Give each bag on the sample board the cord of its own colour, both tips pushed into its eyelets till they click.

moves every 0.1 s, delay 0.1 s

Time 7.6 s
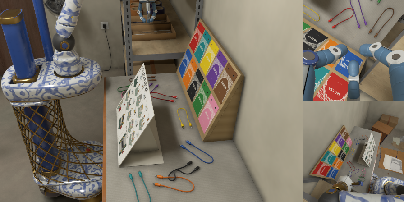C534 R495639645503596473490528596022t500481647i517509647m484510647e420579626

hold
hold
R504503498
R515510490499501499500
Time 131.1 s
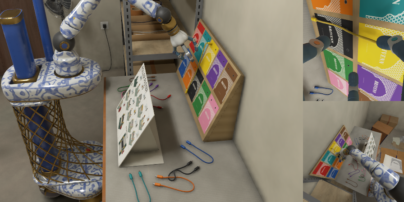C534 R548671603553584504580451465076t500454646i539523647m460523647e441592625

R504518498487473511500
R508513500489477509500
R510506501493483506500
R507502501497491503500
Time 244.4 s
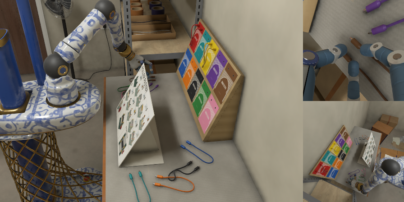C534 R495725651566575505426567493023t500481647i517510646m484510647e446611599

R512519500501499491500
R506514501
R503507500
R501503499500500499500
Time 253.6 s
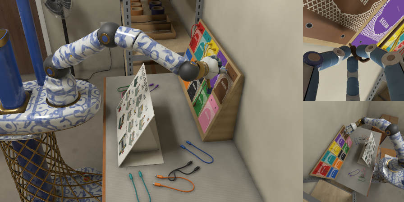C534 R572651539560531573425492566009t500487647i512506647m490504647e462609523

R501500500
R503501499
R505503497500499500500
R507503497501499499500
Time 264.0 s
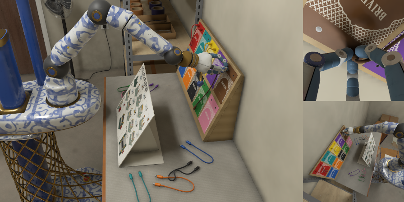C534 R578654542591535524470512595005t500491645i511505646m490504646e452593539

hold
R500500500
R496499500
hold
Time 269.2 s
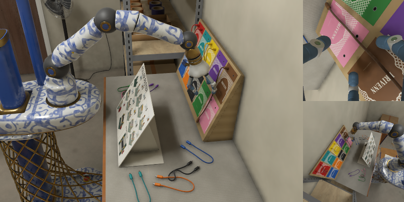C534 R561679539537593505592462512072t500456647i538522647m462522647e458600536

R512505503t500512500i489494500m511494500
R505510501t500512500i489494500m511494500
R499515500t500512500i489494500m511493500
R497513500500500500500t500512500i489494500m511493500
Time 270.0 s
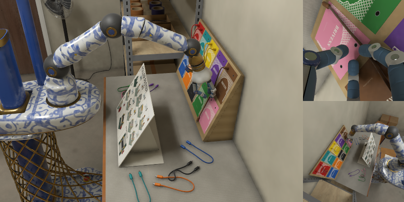C534 R564688540537593505592463512018t500483646i515509646m485508646e463606536

R496513499t500506498i494496498m507496498
R496515499t500502500i500500501m501499500
R496515499i499500500m501500500
R495516500t500503499i496498498m504498498
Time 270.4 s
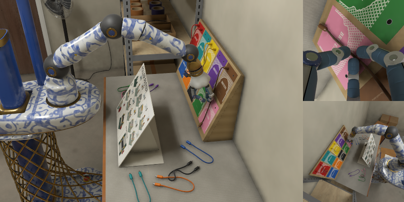C534 R562694540537593505592463512012t500486646i513507646m489506645e463606536

R495516499t500501500i499500500m500500501
R494517499t500503498i496497498m504497498
R495516499t500498501i502501502m497502502
R495516500
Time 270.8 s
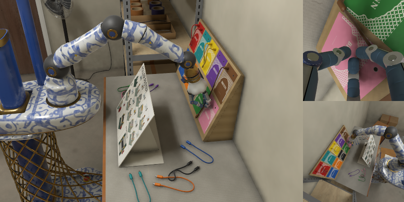C534 R560702540537593505592463512007t500488645i510506645m491505645e463607535

R495517500
R495517499t500499501
R495517499m499500500
R494517499
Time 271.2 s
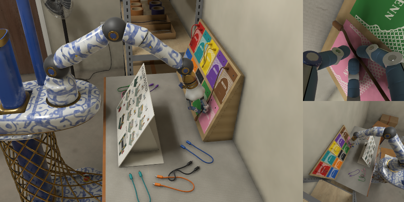C534 R558709539537593505592463512013t500485646i512507647m488507647e465609535

R495516500
R495516500
R495516500
R495513499
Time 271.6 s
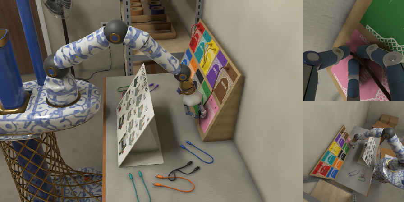C534 R555717539537593505592463512013t500485647i512507647m487507647e466611534

R496510499
R497509500
R498507500
R498504500
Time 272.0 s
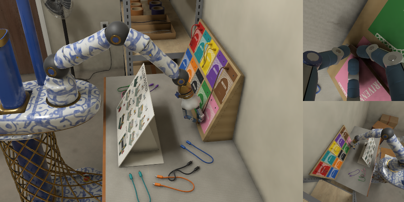C534 R554722539537593505592463512013t500485647i512507647m487507646e467613534

hold
hold
hold
hold
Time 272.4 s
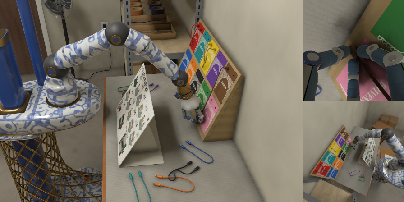C534 R554722539537593505592463512013t500485647i512507647m487507647e467613534

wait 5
R500503500t500498500i502501500m499501500
R500506500
R502505500m499501500
R503502500
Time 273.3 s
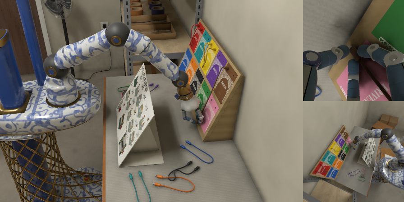C534 R554724539537593505592463512016t500484647i514508647m486508647e468614534

hold
R502501500
hold
Ri500502501m499502501
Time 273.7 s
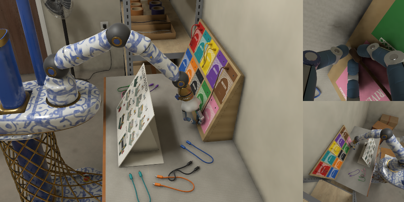C534 R554724539537593505592463512016t500483647i514507646m486507646e468615534

Ri500503501m499503501
R502501500
R503501500
Ri501504501
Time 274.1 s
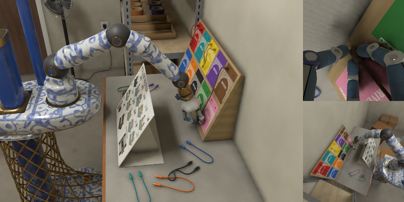C534 R554724539537593505592463512016t500483647i514507646m486507646e468615534

Rm498504502
Ri501505501m498505502
Ri501506501
Rm498506502
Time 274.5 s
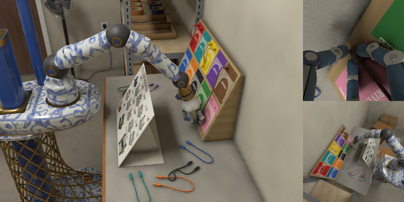C534 R554724539537593505592463512015t500483647i514506646m486506646e468615534

Rt500503500i485494495m515493495
hold
Rm513495495
Ri488499496m512499495
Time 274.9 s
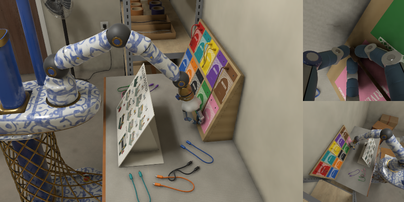C534 R555724539537593505592463512009t500485647i512503646m489503646e468615534

Rt500502500i488501496m513501495
Rt500503499
hold
R501501500
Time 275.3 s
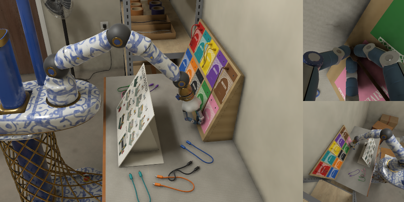C534 R555724539537593505592463512009t500486647i512503647m489503647e468615534

hold
hold
R498499500
R494498499
R491495499t500499500
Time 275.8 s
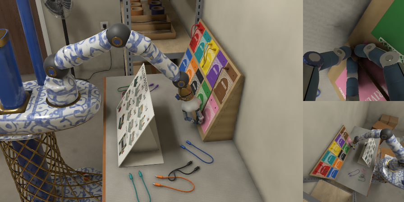C534 R554724539537593505592463512008t500488646i512504647m489504647e468615534

R489492499
R489490499
R490489499
R494493499
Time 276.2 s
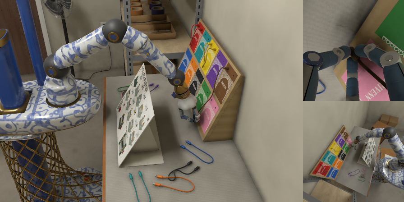C534 R549720538537593505592462512009t500486646i512504647m489504647e465610534

hold
hold
hold
hold
hold
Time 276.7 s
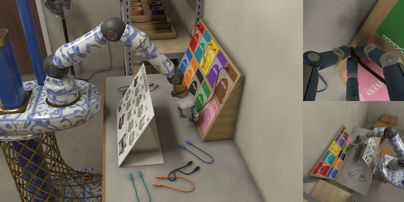C534 R548719538537593505592463512009t500486647i512504647m489504647e464608533

R499498500501501500500
R499489498502504498500
R498477495504509496500
R496467493509519492500
R496462493514527488500
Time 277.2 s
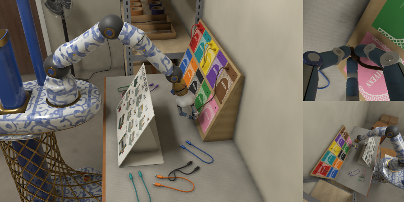C534 R548714537540591505591460504009t500486647i512504647m489504647e461604533

R496460492514528487500
R496459492512526488500
R496460493512525488500
R496460493512525488500
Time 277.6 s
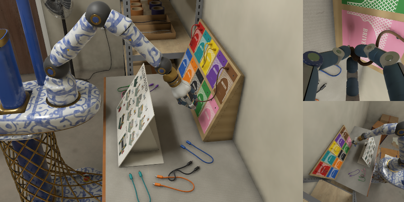C534 R547696534558581502575448459009t500486647i512504647m489504647e449592534

R496460492511524487500
R497460493510524487500
R497460493511524487500
R497460493511524487500
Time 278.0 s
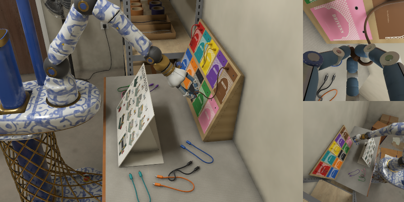C534 R545678530572569491542447427009t500486647i512504647m489504647e438583542

R497460492511524487500
R498460494512523486500
R502465494513523487500
R507471494513523488500
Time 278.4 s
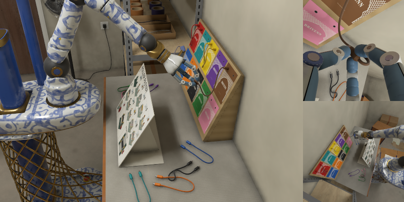C534 R544660527579557476502458409009t500486647i512504647m489504647e429578555

R515480498512521490500
R521486501512518491500e526541581
R528486507513518489500
R533491507516521489500
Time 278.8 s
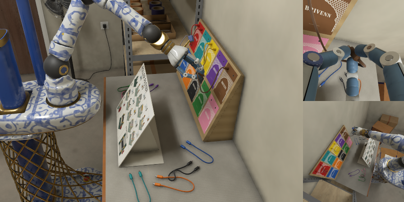C534 R550650524577552463468481407009t500486647i512504647m489504647e434588581

R537497508516521490500
R539504507512515493500
R537508505506508496500
R528508503502503498500
